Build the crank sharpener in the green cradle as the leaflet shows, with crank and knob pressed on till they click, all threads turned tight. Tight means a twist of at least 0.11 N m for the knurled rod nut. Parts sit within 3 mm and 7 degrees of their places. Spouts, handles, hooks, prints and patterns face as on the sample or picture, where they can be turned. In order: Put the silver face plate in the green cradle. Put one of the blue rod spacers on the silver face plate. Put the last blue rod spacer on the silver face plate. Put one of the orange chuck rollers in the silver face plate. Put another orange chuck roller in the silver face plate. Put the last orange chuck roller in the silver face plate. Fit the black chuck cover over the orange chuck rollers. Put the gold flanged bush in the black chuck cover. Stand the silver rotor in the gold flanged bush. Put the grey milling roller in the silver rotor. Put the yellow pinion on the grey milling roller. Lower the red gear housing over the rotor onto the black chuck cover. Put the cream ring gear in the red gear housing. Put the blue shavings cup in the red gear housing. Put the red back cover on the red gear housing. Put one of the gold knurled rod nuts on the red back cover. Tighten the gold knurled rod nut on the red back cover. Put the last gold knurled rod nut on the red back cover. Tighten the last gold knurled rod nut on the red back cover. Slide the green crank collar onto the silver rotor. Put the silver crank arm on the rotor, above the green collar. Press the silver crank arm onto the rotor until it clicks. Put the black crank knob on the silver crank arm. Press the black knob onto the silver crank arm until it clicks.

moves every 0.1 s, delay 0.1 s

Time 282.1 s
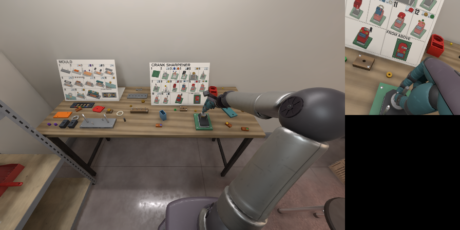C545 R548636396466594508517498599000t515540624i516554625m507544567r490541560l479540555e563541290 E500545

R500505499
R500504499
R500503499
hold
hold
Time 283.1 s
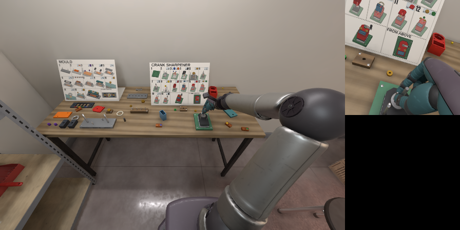C545 R548638396466594508517498599000t515539624i516554626m507544568r490541560l479540555e564542291 E500545

Rt500495500i499505500
Rt500494500i499508500m500500502r500500502l500500502
Ri499506500m500499504r500500503l500499503
Rm500498504r499501503l500499504
Ri500501500m500499503r500500502
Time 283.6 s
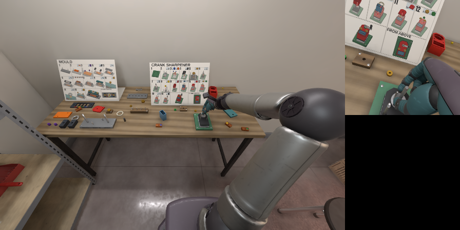C545 R548638396466594508517498599005t515533624i515562625m507543570r490541563l479539557e564542291 E500545

Rm500500502r500500502
Rt500499500
Rm500501502r500500502
Rr500499501
hold
R500497499
R500487499
R500474500
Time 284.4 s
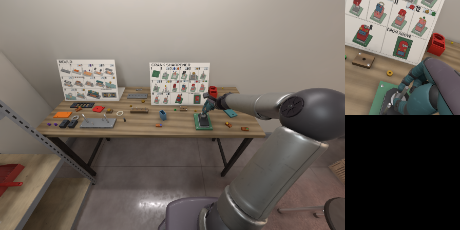C545 R548638396466594508517498599006t515531624i516562625m507543574r490540566l479539559e564542291 E500545

R497462499500501500500
R491456499500502501500
R473460497500505501500
R454467497500507502500
R437479496500507502500
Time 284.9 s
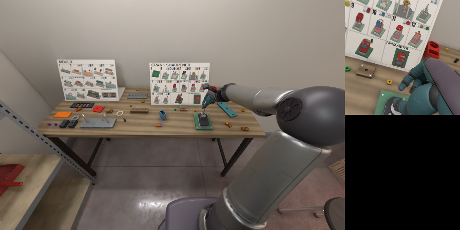C545 R543624396466594509520498598006t515531624i516562625m507543574r490540566l479539559e557538286 E500545

R429488496500507502500
R427495495500507502500
R426499495500507502500
R425501495501507502500
R424502495501507502500
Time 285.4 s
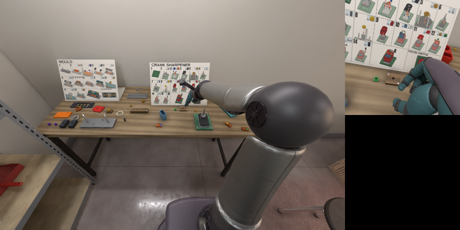C545 R516621395465593512529499596006t515531624i516562625m507543574r490540566l479539559e540534283 E500545

R424505495501507503500
R424506495501507503500
R424507495501507502500
R424508494501507502500
R424510494500507502500
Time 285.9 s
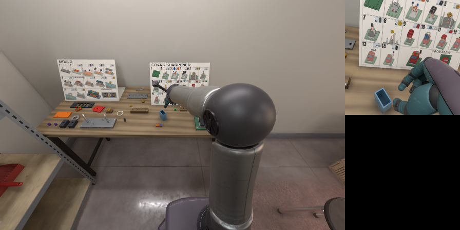C545 R487623394463592516538499592006t515531624i516562625m507543574r490540566l479539559e523535284 E500545

R425511494501507502500
R426512495501507502500e451519505
R426513495501507502500
R426514495501508502500
R427517495501508503500
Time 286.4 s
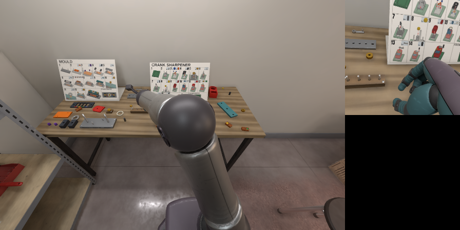C545 R458628393463591520547499588006t515531624i516562625m507543574r490540566l479539559e504541286 E500545

R428520494501509503500
R430523494501509503500
R435527494501509502500
R443531495501509502500
R460532496501507502500
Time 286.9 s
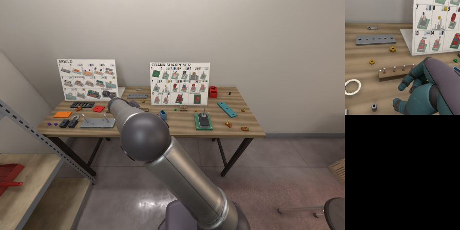C545 R430636392463589526557500582006t515531624i516562625m507543574r490540566l479539559e484554288 E500545

R476530497501505502500
R490521498501503501500
hold
hold
hold
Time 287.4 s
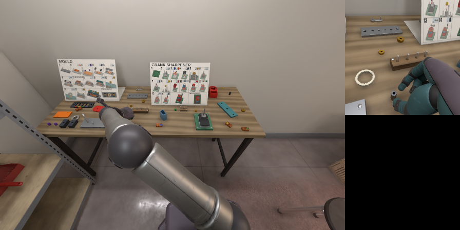C545 R422646392464589529562500579006t515531624i516562625m507543574r490540566l479539559e474564289 E500545

hold
R499505505t500496500i499504500
R497511510500500501500
R497515510
R498515506i500501500
R500510501
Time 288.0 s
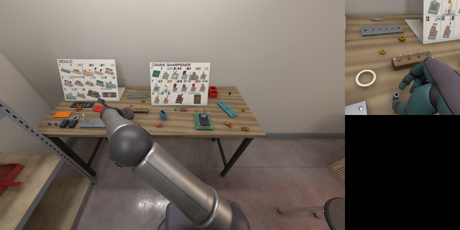C545 R421649394463588529562500578012t514528624i515566625m507544574r490540566l479539559e473567291 E500545

hold
hold
hold
hold
Rt500504500i500496500
hold
